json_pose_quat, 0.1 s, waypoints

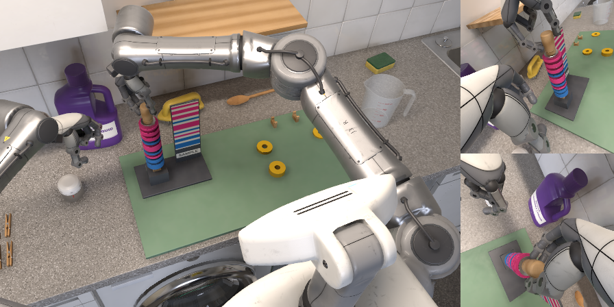R 696 84 298, -36 -26 -89, 81 39 -44, 32, tips 15 26 134, 26 74 135, 7 76 135, -11 46 60. L 654 236 245, -18 -19 -96, -72 69 0, 23, tips 15 -23 122, 17 -78 124, 7 -48 80, -11 -44 71. Camera -78 221 1054, 57 -28 -77, -41 -91 3
{"right": {"position": [0.696, 0.084, 0.298], "rotation": [0.090, -0.508, -0.830, 0.212], "gripper": 0.032, "thumb": [0.015, 0.026, 0.134], "index": [0.026, 0.074, 0.135], "middle": [0.007, 0.076, 0.135], "ring": [-0.011, 0.046, 0.060]}, "left": {"position": [0.654, 0.236, 0.245], "rotation": [0.121, 0.390, -0.911, 0.053], "gripper": 0.023, "thumb": [0.015, -0.023, 0.122], "index": [0.017, -0.078, 0.124], "middle": [0.007, -0.048, 0.080], "ring": [-0.011, -0.044, 0.071]}}

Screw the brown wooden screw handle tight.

{"right": {"position": [0.695, 0.082, 0.300], "rotation": [0.031, -0.378, -0.919, 0.109], "gripper": 0.033, "thumb": [0.015, 0.026, 0.133], "index": [0.026, 0.073, 0.135], "middle": [0.007, 0.075, 0.135], "ring": [-0.011, 0.045, 0.062]}, "left": {"position": [0.653, 0.235, 0.245], "rotation": [0.119, 0.390, -0.912, 0.051]}}
